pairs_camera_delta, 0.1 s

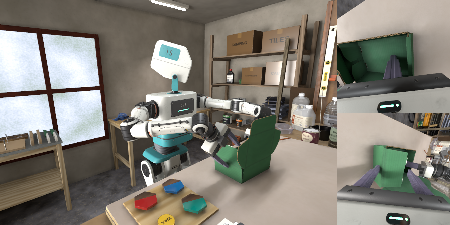R 279 186 799, 63 57 53, 56 -80 20, 99. L 396 251 890, -26 97 3, 80 20 57, 0. Base. Camera 502, -3 -98 -22

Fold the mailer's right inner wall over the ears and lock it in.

R: position x=-4 y=+3 z=-4 rotation rx=+2.5 ry=+0.8 rz=-3.9 grip=-1 | L: position x=-1 y=+8 z=+1 rotation rx=+0.4 ry=+0.1 rz=+0.0 | base forward=+0 left=+0 turn_left=+0.0
